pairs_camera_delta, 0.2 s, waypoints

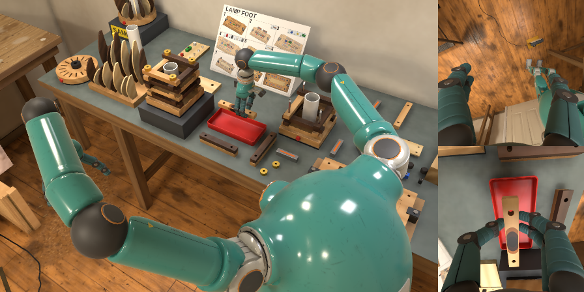R 103 -135 1504, 6 69 72, -56 62 -55, 18, tips 0 -17 145, 12 18 146, -12 18 146. L -351 95 975, 6 68 73, 84 -42 33, 126, tips 0 75 145, 12 -74 147, -12 -74 147. Base. Camera 1112, -5 -69 -73

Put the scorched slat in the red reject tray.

R: position x=+7 y=+42 z=+29 rotation rx=+0.1 ry=-0.1 rz=+0.3 grip=-15 thumb thumb_x=+0 thumb_y=+17 thumb_z=-7 index index_x=+0 index_y=-14 index_z=-5 middle middle_x=+0 middle_y=-14 middle_z=-5 | L: rotation rx=-0.3 ry=-0.1 rz=+0.2 | base forward=+0 left=+0 turn_left=+0.0
